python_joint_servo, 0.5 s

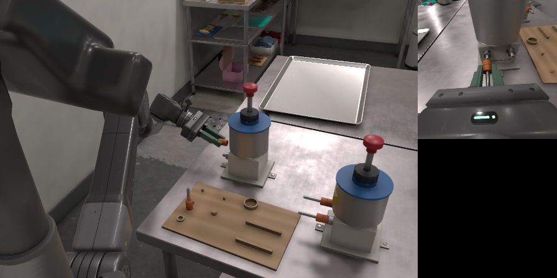R joints 19 78 41 -58 96 -54, 602 -427 71, -61 -68 -42, -74 67 0, 19. Torso joints 467. Base. Camera -424 -85 791, 80 -24 -55, -31 -95 -4
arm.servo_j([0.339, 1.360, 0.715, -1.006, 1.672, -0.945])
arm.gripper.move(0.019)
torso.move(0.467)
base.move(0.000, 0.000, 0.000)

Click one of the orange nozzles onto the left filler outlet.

arm.servo_j([0.356, 1.331, 0.785, -1.020, 1.623, -0.927])
arm.gripper.move(0.010)
